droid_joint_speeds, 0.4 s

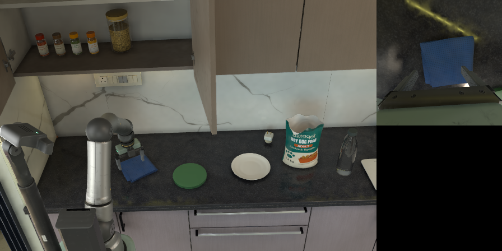R joints 10 23 5 109 -3 48 -34, 510 -51 53, 0 0 -100, 50 -86 0, 110. Torso joints 388. Camera -1010 -435 1452, 79 5 -61, 2 -100 -5

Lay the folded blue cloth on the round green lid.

[-0.02, 0.13, -0.01, 0.08, -0.02, -0.21, 0.03, 0.00, 0.000]
